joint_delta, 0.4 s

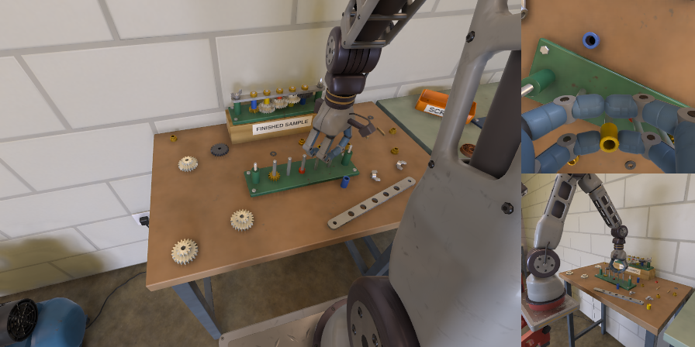R joints 15 16 127 -1 37 -130, 691 -104 77, 0 -1 -100, -44 90 0, 0, tips 19 -10 128, 18 5 127, -18 14 130, -18 -13 130. Torso joints 377. Base. Head -15 47. Camera 300 169 497, 65 -18 -74, -26 -97 0

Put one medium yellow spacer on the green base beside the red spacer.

R500541515498444502500t500499500i500499500m500491495r500509495 B500500500
